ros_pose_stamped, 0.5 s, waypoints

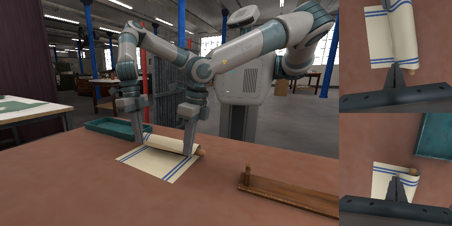R 611 -353 54, 2 14 -99, -99 15 0, 2. L 643 -150 54, -3 -14 -99, -99 15 1, 2. Base. Camera 1126 -10 310, -89 -37 -25, -38 92 -2
right_pose: {position: {x: 0.6109, y: -0.3531, z: 0.0539}, orientation: {x: -0.650, y: 0.757, z: 0.047, w: 0.053}}
right_gripper: {position: 0.0018}
left_pose: {position: {x: 0.6429, y: -0.1500, z: 0.0541}, orientation: {x: 0.650, y: -0.757, z: 0.042, w: 0.056}}
left_gripper: {position: 0.0019}
base: {forward: 0.0000, left: 0.0000, turn_left: 0.000}

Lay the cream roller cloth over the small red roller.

right_pose: {position: {x: 0.6138, y: -0.3540, z: 0.0226}, orientation: {x: -0.650, y: 0.757, z: 0.045, w: 0.054}}
right_gripper: {position: 0.0000}
left_pose: {position: {x: 0.6461, y: -0.1502, z: 0.0224}, orientation: {x: 0.649, y: -0.757, z: 0.046, w: 0.053}}
left_gripper: {position: 0.0000}
base: {forward: 0.0000, left: -0.0001, turn_left: 0.000}
